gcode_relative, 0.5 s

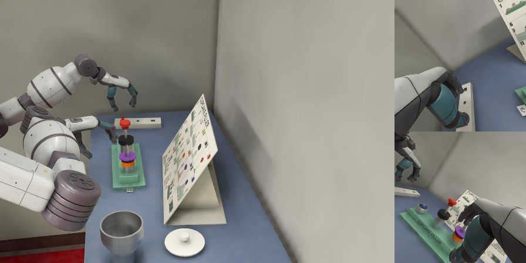R 550 166 155, 45 8 -89, 88 16 46, 79, tips 21 8 153, 33 108 155, 9 108 155. L 699 568 128, 15 7 -99, -98 -12 -16, 54, tips 22 -21 154, 34 -95 155, 9 -95 154. Base. Camera 442 -1226 914, 29 84 -45, 95 -31 3

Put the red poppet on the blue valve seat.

T1 G91 G1 X0.0 Y0.0 Z0.0 A0.0 B0.0 C0.0 S79.6
T2 G91 G1 X0.0 Y42.8 Z-23.9 A-3.1 B7.1 C-5.9 S53.6
